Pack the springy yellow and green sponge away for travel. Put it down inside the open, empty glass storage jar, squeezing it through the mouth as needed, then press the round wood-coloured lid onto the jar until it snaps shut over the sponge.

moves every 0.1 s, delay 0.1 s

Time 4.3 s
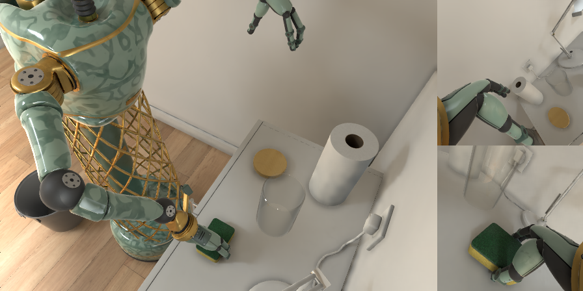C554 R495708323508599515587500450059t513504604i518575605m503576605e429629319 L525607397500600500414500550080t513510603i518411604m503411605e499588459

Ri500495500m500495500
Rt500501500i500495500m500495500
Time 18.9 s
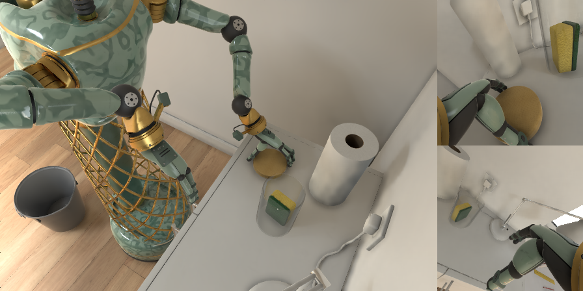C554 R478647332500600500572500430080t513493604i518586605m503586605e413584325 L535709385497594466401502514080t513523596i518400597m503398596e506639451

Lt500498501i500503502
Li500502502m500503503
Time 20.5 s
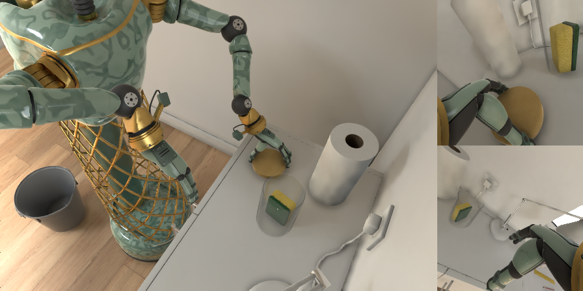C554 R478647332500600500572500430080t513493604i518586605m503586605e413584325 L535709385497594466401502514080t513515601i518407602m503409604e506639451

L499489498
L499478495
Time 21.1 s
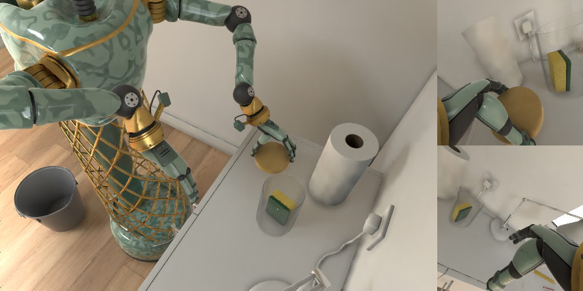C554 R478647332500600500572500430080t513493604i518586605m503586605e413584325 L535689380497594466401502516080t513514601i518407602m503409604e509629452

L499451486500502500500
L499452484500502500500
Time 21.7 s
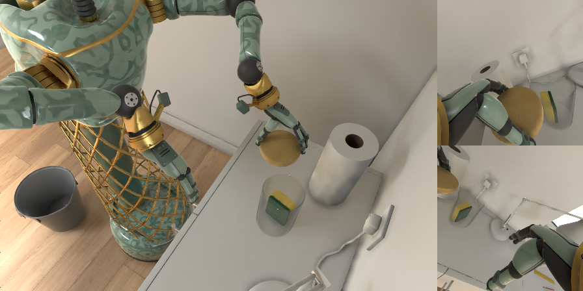C554 R478647332500600500572500430080t513493604i518586605m503586605e413585325 L536663366495594467402502521080t513514601i518407602m503408604e509616444

L499497454499503499500e486508452
L499506456499503500500
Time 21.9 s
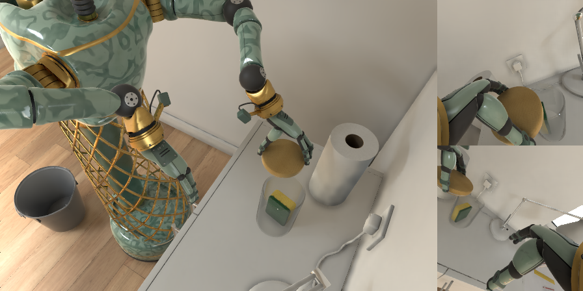C554 R478647332500600500572500430080t513493604i518586605m503586605e413584325 L536661356494594467403502523080t513514601i518407602m503408604e507615435

L499508466
L499506478499501499500
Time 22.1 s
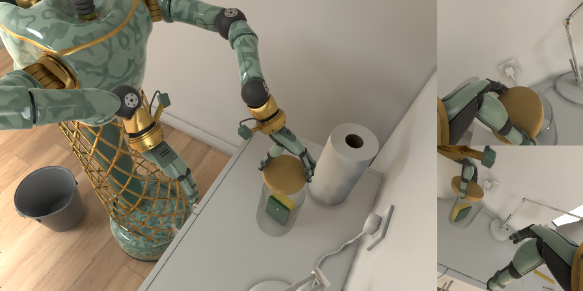C554 R478647332500600500572500430080t513493604i518586605m503586605e413584325 L536662346493594467403501525080t513514601i518407602m503408605e503617424

L499503491
hold
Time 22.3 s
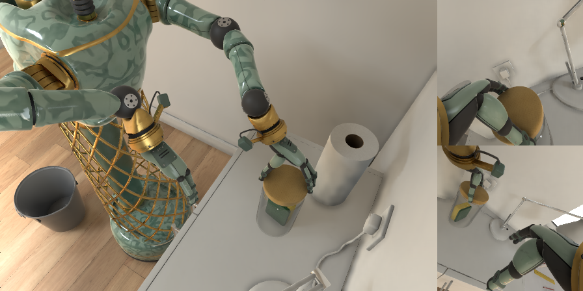C554 R478647332500600500572500430080t513493604i518586605m503586605e413584325 L536663341493594467403502526080t513514601i518407602m503408605e499619417

hold
hold
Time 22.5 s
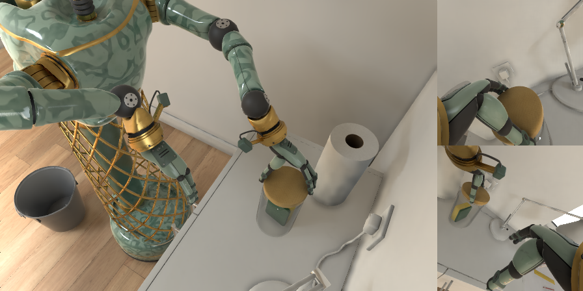C554 R478647332500600500572500430080t513493604i518586605m503586605e413583325 L536663341493594467403502526080t513514602i518407602m503408605e499619417

hold
Lt498483503m501511501
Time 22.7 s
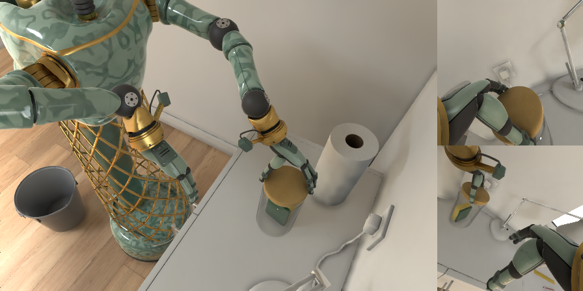C554 R478647332500600500572500430080t513493604i518586605m503586605e413584325 L536664342493594466403502526080t513514602i518406602m503408605e499619417

L498500503
L497500504
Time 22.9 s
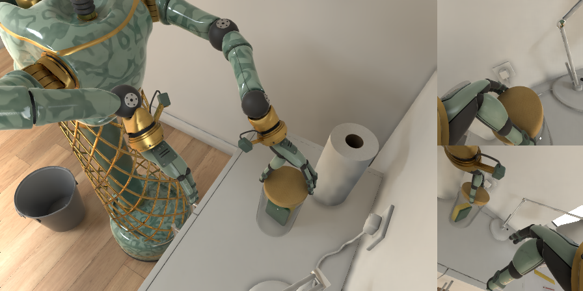C554 R478647332500600500572500430080t513493604i518586605m503586605e413584325 L536664341493594467403502526080t513514602i518406602m503408605e499619417

hold
Li498517505
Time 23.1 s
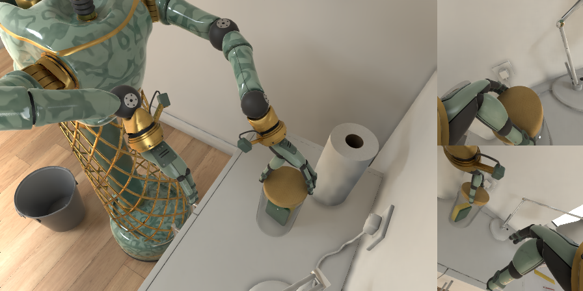C554 R478647332500600500572500430080t513493604i518586605m503586605e413584325 L536664341493594467403502526080t513513602i518406601m503408604e499619417

hold
hold
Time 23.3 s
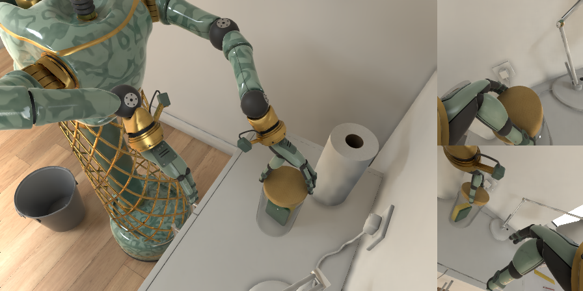C554 R478647332500600500572500430080t513493604i518586605m503586605e413584325 L536664342493594467403502526080t513513602i518405601m503407604e499619417

L498505505
L498511506t498485502i499519505
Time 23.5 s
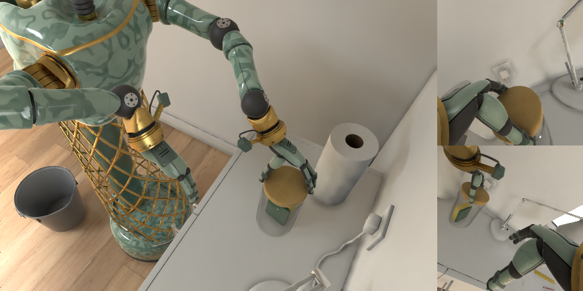C554 R478647332500600500572500430080t513493604i518586605m503586605e413584325 L536664342493594466403502526080t513513602i518405601m503407604e499619417

L499511505
L499509503
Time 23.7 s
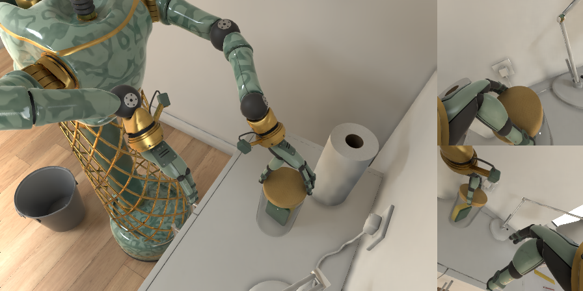C554 R478647332500600500572500430080t513493604i518586605m503586605e413584325 L536667342493594467403502526080t513513602i518405601m503407604e500620418

L498509503
L498509503
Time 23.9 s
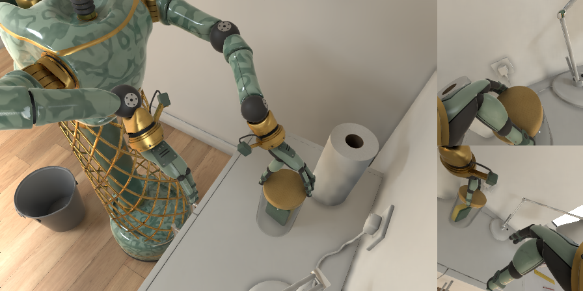C554 R478647332500600500572500430080t513493604i518586605m503586605e413584325 L536669342493594466403502526080t513512602i518405601m503407604e499621418

L498508503
L498511503t497487502m502513502
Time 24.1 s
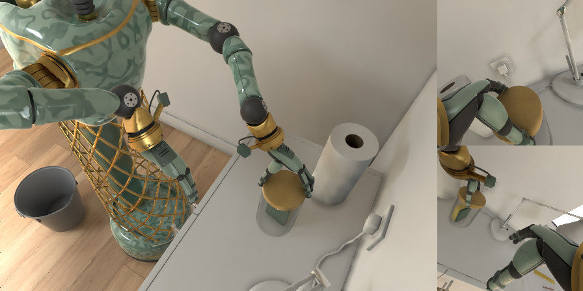C554 R478647332500600500572500430080t513493604i518586605m503586605e413584325 L536670342494594466403503526080t513512602i518405601m503407604e499622418

L499514502
L499515502
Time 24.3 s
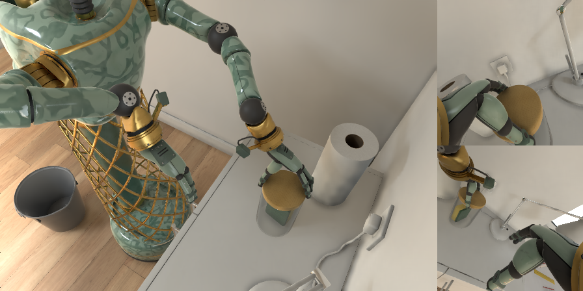C554 R477647333500600500572500430080t513493604i518586605m503586605e413584325 L536671343494594466403503526080t514512602i519404601m504406604e499623417

L499515502t499483503i498519506m499511502
L499514501
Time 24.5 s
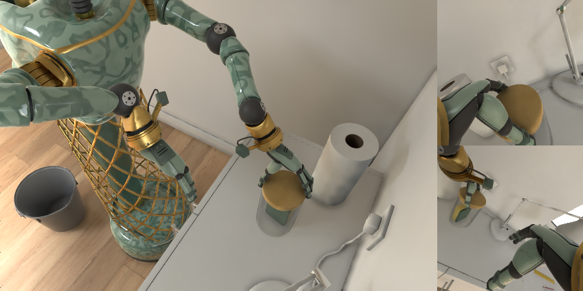C554 R477647333500600500572500430080t513493604i518586605m503586605e414584325 L536671343495594466404504526080t515512602i520403600m505406604e499623417

L499510501
L499506501
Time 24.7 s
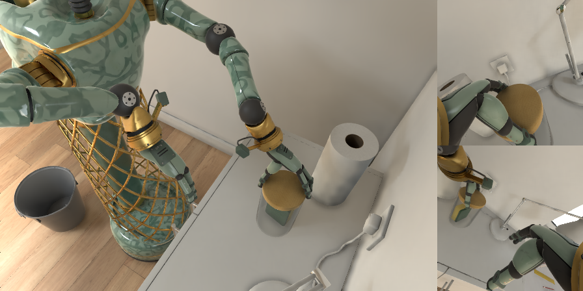C554 R477647333500600500572500430080t513493604i518586605m503586605e414584325 L536671343494594466404504526080t515511602i521403600m504406604e498624417

L499502500
L499498501
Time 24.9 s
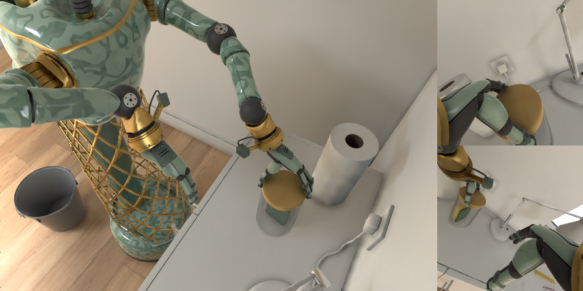C554 R478647332500600500572500430080t513493604i518586605m503586605e414584325 L536671343494594466404503526080t515512602i520403601m504407604e499623417

L498495502
L497493503t501482503i498517505
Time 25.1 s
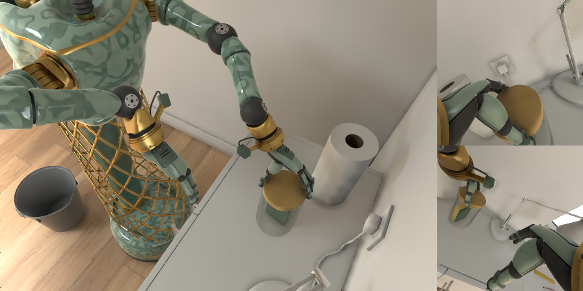C554 R478648332500600500572500430080t513493604i518586605m503586605e414584325 L536671342494594466403503526080t513512602i520404601m503407604e499623417

hold
L497494504
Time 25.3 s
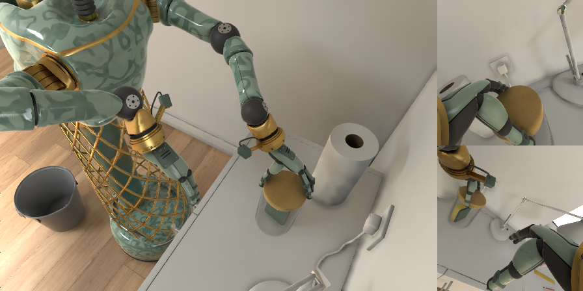C554 R479648332500600500572500430080t513493604i518586605m503586605e413584325 L536670342494594467403503526080t513512602i519404601m503408604e499622418

hold
hold
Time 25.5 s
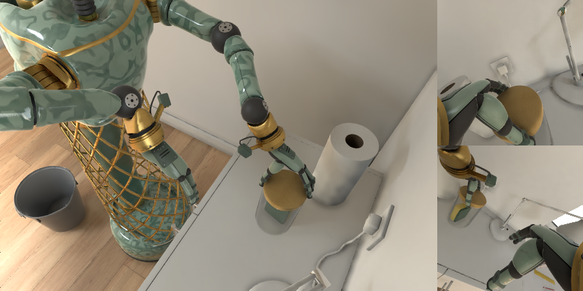C554 R478647332500600500572500430080t513493604i518586605m503586605e413584325 L536669342493594467403502526080t514512602i519404601m503408604e499621418

hold
hold
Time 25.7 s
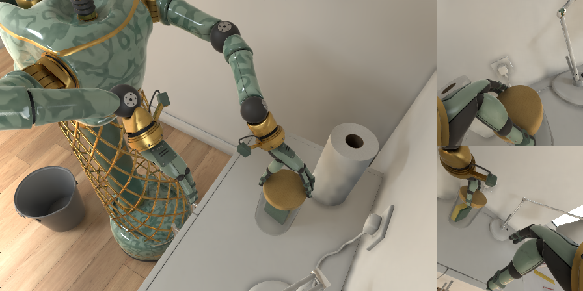C554 R478647332500600500572500430080t513493604i518586605m503586605e413584325 L536669342493594467403502526080t514512602i519404601m503407604e499621418

hold
hold
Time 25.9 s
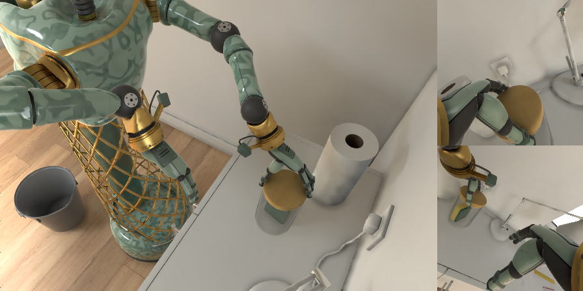C554 R478647332500600500572500430080t513493604i518586605m503586605e413584325 L536669342493594467403502526080t514512602i519404601m503407604e499621418

hold
L497502504
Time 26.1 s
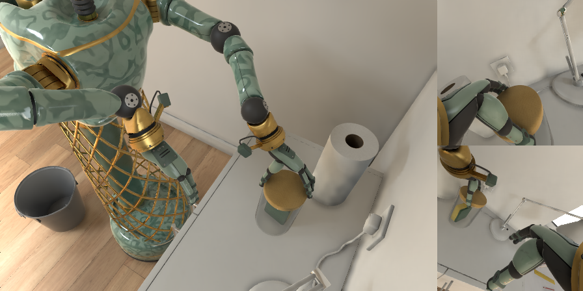C554 R478647332500600500572500430080t513493604i518586605m503586605e413584325 L536669342493594467403502526080t514512602i519404601m503407604e499621418

L497505504
L498503504
